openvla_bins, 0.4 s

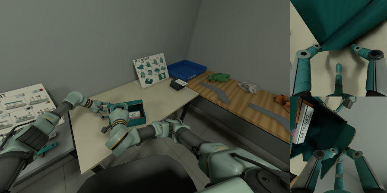R -142 55 537, -24 -41 88, -6 -90 -43, 0, tips 0 -7 146, 5 6 146, -5 6 146. L -282 117 746, 55 44 71, 15 78 -60, 71, tips 0 43 147, 37 -22 147, -38 -21 147. Base. Camera 1413, 0 -76 -65

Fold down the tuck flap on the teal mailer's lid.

129 140 132 133 127 129 81 128 128 128 128 128 128 128 128 128 128 128 128 128 128 128 127 128 128 128 128 128 128 128 128 128 128 128 128
